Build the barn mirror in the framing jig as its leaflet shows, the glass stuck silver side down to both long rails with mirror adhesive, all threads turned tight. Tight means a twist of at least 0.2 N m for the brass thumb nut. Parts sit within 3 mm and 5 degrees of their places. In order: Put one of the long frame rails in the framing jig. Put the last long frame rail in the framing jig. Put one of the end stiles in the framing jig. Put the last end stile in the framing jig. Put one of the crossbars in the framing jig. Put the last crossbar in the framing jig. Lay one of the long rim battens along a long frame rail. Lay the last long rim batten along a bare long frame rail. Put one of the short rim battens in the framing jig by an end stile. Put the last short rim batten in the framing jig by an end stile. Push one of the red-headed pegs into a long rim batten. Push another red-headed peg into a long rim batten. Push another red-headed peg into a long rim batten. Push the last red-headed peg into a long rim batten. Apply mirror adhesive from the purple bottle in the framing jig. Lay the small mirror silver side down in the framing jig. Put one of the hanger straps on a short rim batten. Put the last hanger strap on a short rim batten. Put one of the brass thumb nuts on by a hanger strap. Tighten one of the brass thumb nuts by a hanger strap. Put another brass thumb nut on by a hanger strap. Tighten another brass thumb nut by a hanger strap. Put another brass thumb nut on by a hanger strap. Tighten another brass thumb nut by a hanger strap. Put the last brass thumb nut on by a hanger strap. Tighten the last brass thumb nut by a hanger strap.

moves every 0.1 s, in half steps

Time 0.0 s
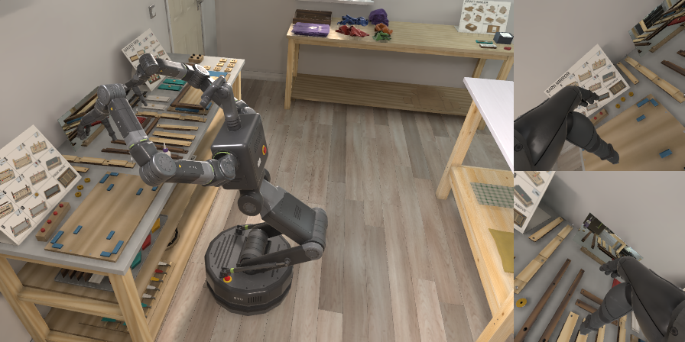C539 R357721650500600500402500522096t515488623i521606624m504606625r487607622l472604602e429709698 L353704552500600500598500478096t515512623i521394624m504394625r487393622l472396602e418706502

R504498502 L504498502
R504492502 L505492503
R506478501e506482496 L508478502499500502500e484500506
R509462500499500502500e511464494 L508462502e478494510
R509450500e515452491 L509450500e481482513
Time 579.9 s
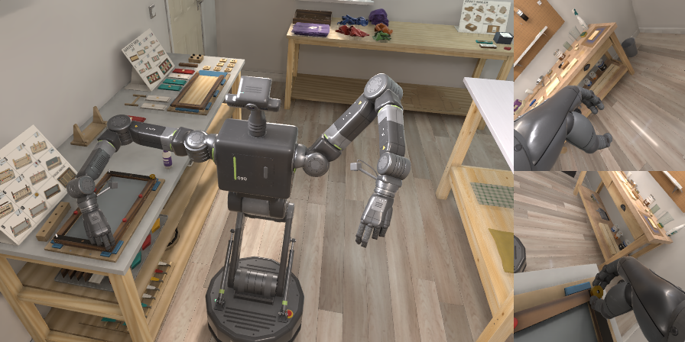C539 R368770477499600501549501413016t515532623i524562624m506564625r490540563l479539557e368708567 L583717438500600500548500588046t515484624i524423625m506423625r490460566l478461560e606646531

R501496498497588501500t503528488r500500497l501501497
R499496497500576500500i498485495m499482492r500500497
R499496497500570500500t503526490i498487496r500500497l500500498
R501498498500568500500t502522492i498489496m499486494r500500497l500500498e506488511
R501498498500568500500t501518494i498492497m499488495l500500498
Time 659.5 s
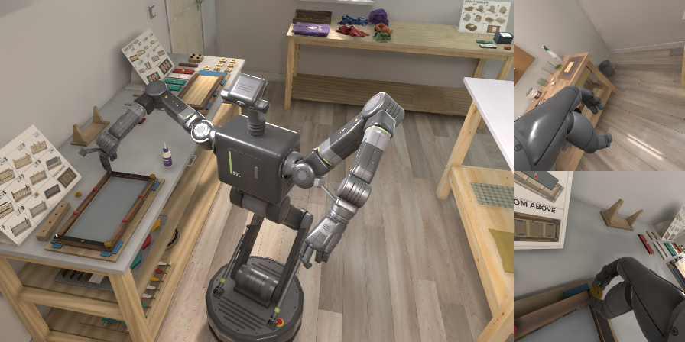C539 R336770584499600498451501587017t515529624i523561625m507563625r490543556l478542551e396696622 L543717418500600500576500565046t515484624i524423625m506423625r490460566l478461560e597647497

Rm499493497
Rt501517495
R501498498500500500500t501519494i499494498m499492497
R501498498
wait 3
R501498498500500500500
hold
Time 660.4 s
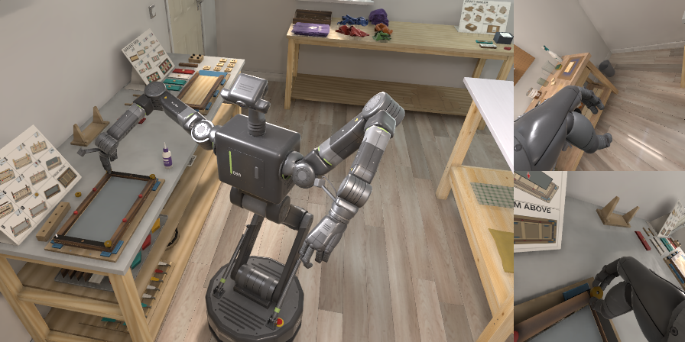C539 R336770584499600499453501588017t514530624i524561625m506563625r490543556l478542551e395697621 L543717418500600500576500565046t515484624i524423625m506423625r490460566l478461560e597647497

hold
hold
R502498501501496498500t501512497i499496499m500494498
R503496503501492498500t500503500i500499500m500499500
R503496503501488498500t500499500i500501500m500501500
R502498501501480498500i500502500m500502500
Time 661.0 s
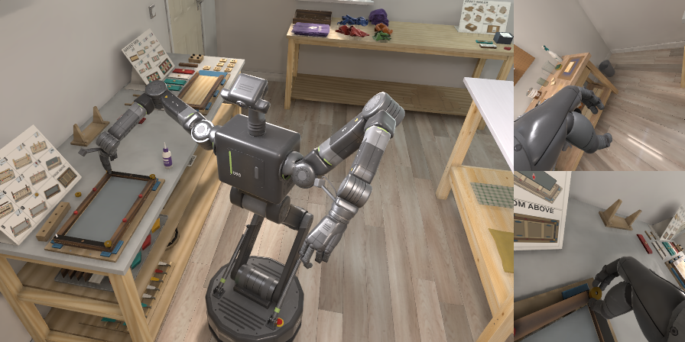C539 R336769584499600499448500585021t516527625i524562625m506563625r490543556l478542551e396696622 L543717418500600500576500565046t515484624i524423625m506423625r490460566l478461560e597647497

R503500499500446500500t499500499i500502500m500503500
R501500498500410500500t499499499i500503500m500503500
R503498499500390500500t498497499i500505500m500505500r500499502l500499501
R503498497500388500500t499497500i500505500r500498505l501497503
R504500495500398500500i500504500r500499504l501498505e559472529
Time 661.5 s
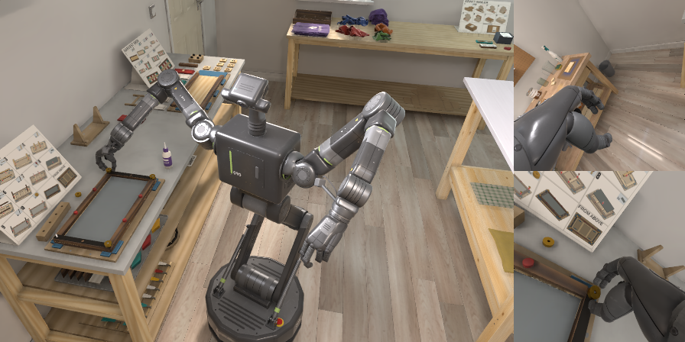C539 R336769585500600499404500529029t514524624i524567625m506569625r490542558l478540552e409687630 L543717418500600500576500565046t515484624i524423625m506423625r490460566l478461560e597647497

R503500495500406500500t500500501r500497504
R500500496499418502500t501501500r500498504l500500502e522456495
R499498497499438502500l500500502
R499496497499452502500r500500502
R499494497498458504500r500500502l500500502
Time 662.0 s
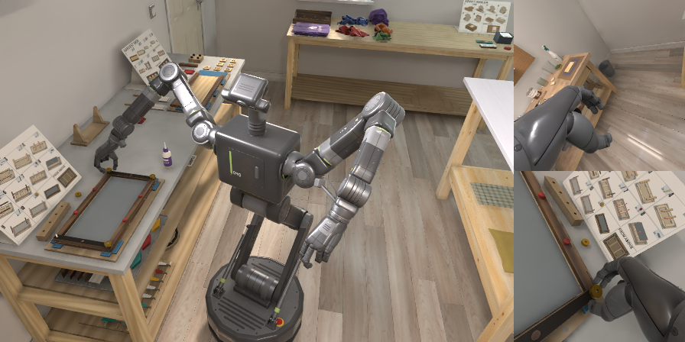C539 R336770584500600500406500465031t515524624i524569625m506570625r490540564l478539557e413678628 L543717418500600500576500566046t515484624i524423625m506423625r490460566l478461560e597646497

R498496499498460504500
R498496499499460502500r500500502l501500502
R501498498500450500500r500501501
R502500496500438500500
R501500494500430500500
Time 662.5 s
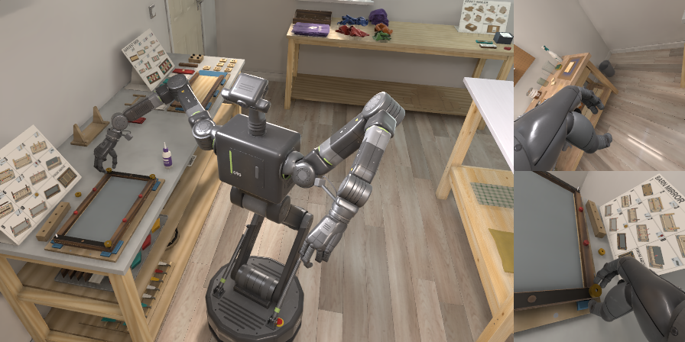C539 R336770585499600499435499424031t515524624i524569625m506570625r490540566l479539559e416696637 L543717418500600500576500565046t515484624i524423625m506423625r490460566l478461560e597647497

R500498496502418501500
R499498497501402503500
R499498497501390503500
R499498497501388503500
R501498498504390502500
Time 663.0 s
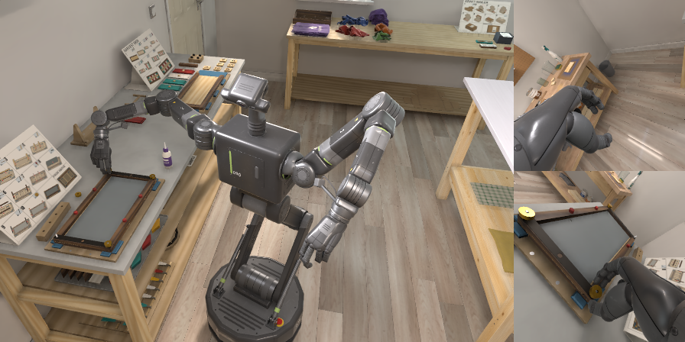C539 R336769584498600498520498402031t515524624i524569625m506570625r490540566l479539559e403711630 L543717418500600500576500565046t515484624i524423625m506423625r490460566l478461560e597647497

R501498498504390502500
R501498498502420501500
R501500498503464499500
hold
hold
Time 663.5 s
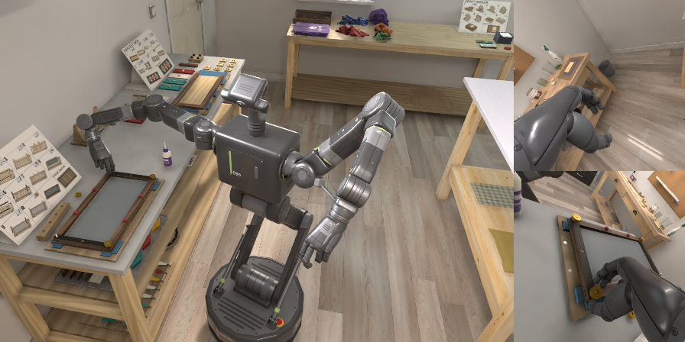C539 R336769584499600498562499421031t515524624i524569625m506570625r490540566l479539559e391711619 L543717418500600500576500565046t515484624i524423625m506423625r490460566l478461560e597647497

hold
hold
hold
R499500497
hold
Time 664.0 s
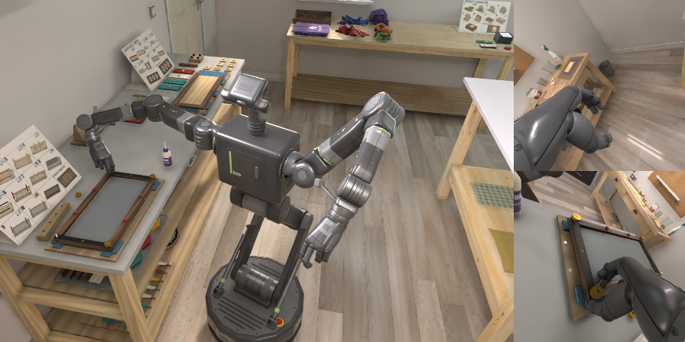C539 R336770584499600498561499421031t515524624i524569625m506570625r490540566l479539559e391711619 L543717418500600500576500566046t515484624i524423625m506423625r490460566l478461560e597647497

R501498498
hold
hold
R500498496503502499500t500503500i500498500m501496500
R501496494503506497500t500504500i500497500m501495500
R501496494503512499500t500504500i500497500m500495500
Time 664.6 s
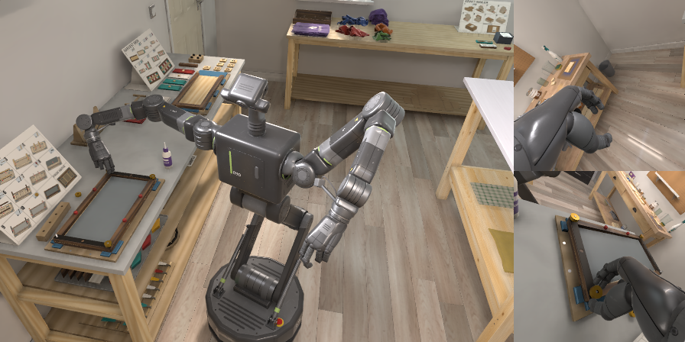C539 R336769584500600500559500419025t515527624i524567625m507566625r490540566l479539559e391711619 L543717418500600500576500565046t515484624i524423625m506423625r490460566l478461560e597647497

R502498496502524501500t500504500i500497500m500496500
R501498498500558500500i500497500
R501498498500590500500t500498500i500497500m500499500
R503498499500606500500t501506499i500499500m500497499
R503498499499610502500t502519494i499493498m499490496r500500497l500500498
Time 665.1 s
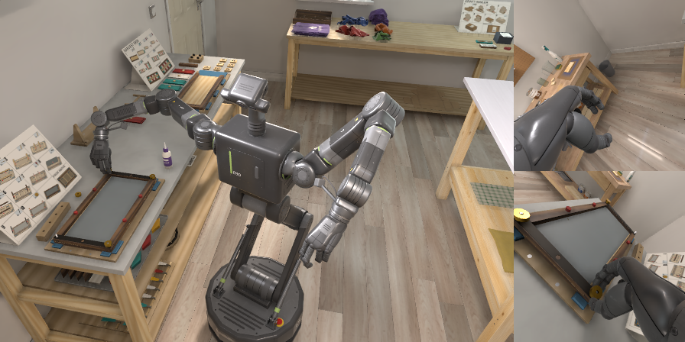C539 R336770584500600501495501400020t515529624i524564625m507564625r490540566l479539559e403710630 L543717418500600500576500565046t515484624i524423625m506423625r490460566l478461560e597647497

R501498498499610502500t503531488i498487495m499485493
R501496498499604502500t504530487i498486495m499484492r500500497l501500497
R500496496499588502500t504529488i498485495m499484493r500500497
R500496496499570502500t504527489i498486495r500500497l501500498
R499496497500562500500t504524491i498488496m500487494r500500497l500500498e507424485
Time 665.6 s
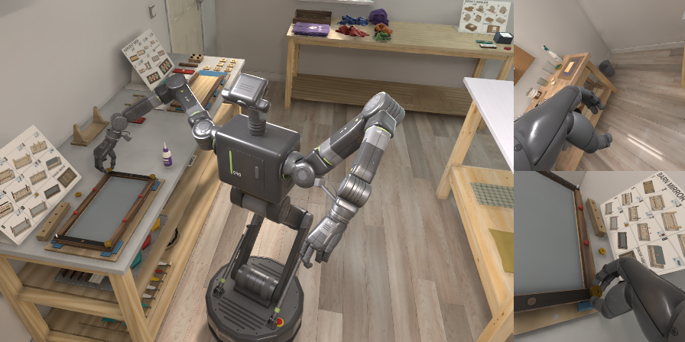C539 R336770584500600500425500434016t515531624i524563625m505561625r490540561l479539555e416695636 L543717418500600500576500565046t515484624i524423625m506423625r490460566l478461560e597646497

R499496497500558500500t503517495i498492498m500491497r500500497l500500498
R499496497500552500500t502513496i499495498m500493497l500500498
R502496496500544500500t501511497i499495499m500494498r500501497l500501498e485432460
R502498496500542500500t500510497i499495499m500495498l500501498e493472481
R502498496500544500500
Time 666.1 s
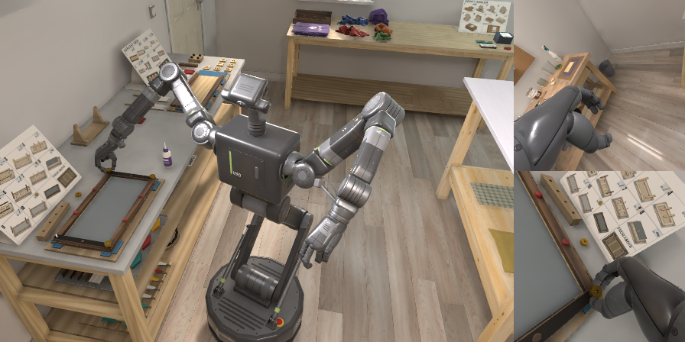C539 R336770584501600501404501471018t515530624i524564625m506562625r491541557l479540552e413678628 L543717418500600500576500565046t515484624i524423625m506423625r490460566l478461560e597647497

R501498498500548500500t501512497m500493497r499501499l500501499
R501498498500566500500t502514496i499493498m500492497
R499498497500588500500t502510497i499495498m500493497r499501499l500501499
R499496497499604502500t502511497i499494498r500502499
R499496497502608501500t502513496
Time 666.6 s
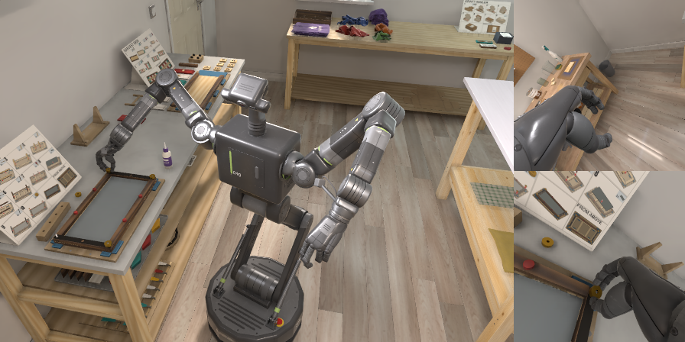C539 R336770584500600499406500533018t515530624i524563625m506562625r490542556l478541551e407685628 L543717418500600500576500566046t515484624i524423625m506423625r490460566l478461560e597647497

R499496497502610501500t502517495i499493498m499491497
R499498497501608498500t503520494i499492498m499490496
R499496497501574498500
R501496498501532498500t503519494i499493498m500492496
Rt503516495i499494498m500493497
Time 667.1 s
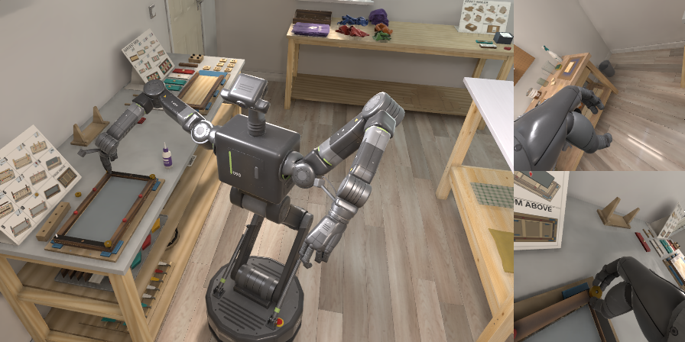C539 R336770584500600500451500587017t514530624i524563625m506561625r490543556l478542551e394694620 L543717418500600500576500565046t515484624i524423625m506423625r490460566l478461560e597647497

Rt503514496i499495498
Rt502512497i499496499m500495498
Rt500505499i500498500m500498499
R499498497500498500500t499500500i501500500m500501500
R499498497500492500500t500499500i500501500m500501500
R501498498500484500500t500499500i500502500m500502500
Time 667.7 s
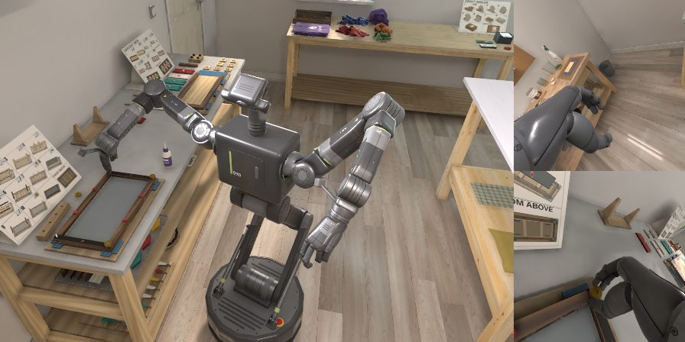C539 R336769584500600500449500586020t514528625i524564625m506563626r490543556l478542551e395694620 L543717418500600500576500565046t515484624i524423625m506423625r490460566l478461560e597647497

R501498498500452500500t500499500i500503500m500502500e529480522
R501498498500416500500t500496500i500504500m500505500
R501498498500396500500t500495500i500504500m500506500r500499502l500499501
R503498499500392500500t500497500r500498506l500498505
R502498496499396502500r500498504l500499504
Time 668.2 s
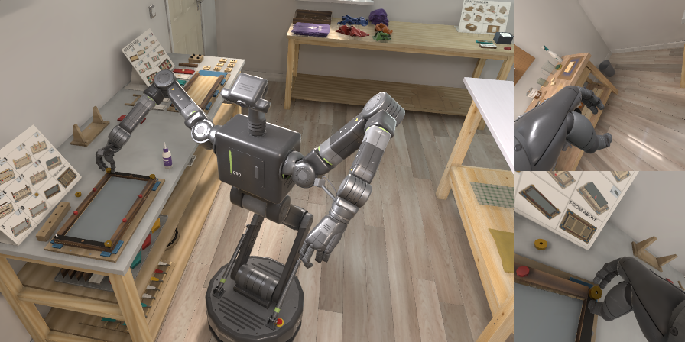C539 R336770584501600500405501532031t514523625i524569625m506570626r490542558l478540553e407685628 L543717418500600500576500565046t515484624i524423625m506423625r490460566l478461560e597646497

R502498496499404502500r500499506l501499506
R502498496500418500500t501500500r500499505e525464498
R501498498500438500500l501499504
R499496497499456502500r500500502l500500502e497460477
R498496499499464502500r500500501e500484491
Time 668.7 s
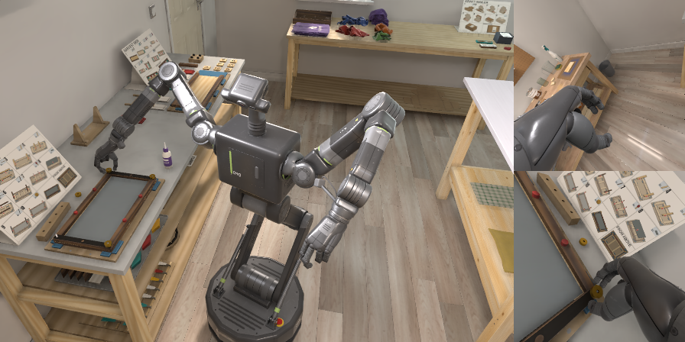C539 R337770584500600501405501470032t515523625i524570625m506570626r490540565l479539559e412676626 L543717418500600500576500565046t515484624i524423625m506423625r490460566l478461560e597646497

R497496501499464502500
R499498497500462500500
R501500498500458500500
R501500498500448500500
R500500496500436500500
